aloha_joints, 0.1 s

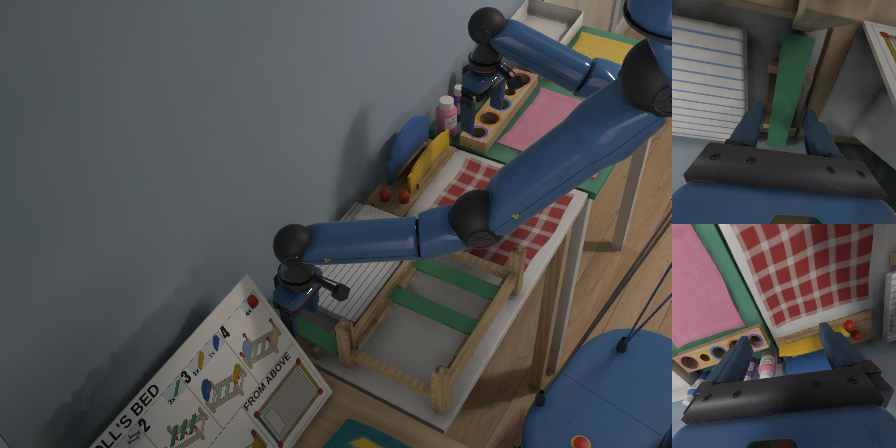R joints -24 25 89 0 -114 24, 532 -18 187, 0 0 -100, 0 100 0, 94. L joints 40 35 52 3 -82 -31, 523 574 69, 8 1 -100, -15 99 0, 56. Torso joints 741. Base. Camera -254 1136 1312, 52 -46 -72, -72 -68 -9
[0.698, 0.609, 0.899, 0.046, -1.434, -0.548, 0.60, -0.412, 0.440, 1.558, 0.000, -1.997, 0.412, 1.00, 0.741, 0.000, 0.000, 0.000]

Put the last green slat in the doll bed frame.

[0.696, 0.627, 0.818, 0.046, -1.370, -0.548, 0.60, -0.412, 0.439, 1.559, 0.000, -1.998, 0.412, 1.00, 0.741, 0.000, 0.000, 0.000]
